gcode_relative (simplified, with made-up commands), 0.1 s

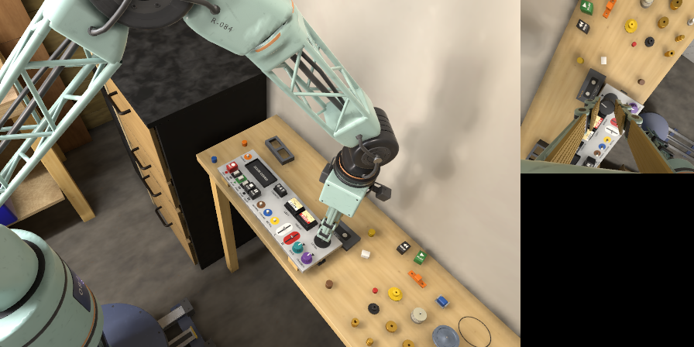R 744 -282 101, -5 10 -99, -90 -44 0, 36. Base. Camera 331 -625 947, 33 54 -78, 84 -55 -2

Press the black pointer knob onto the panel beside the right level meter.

G91 G1 X-1.8 Y-0.7 Z-2.3 A0.2 B0.0 C2.6 S28.2
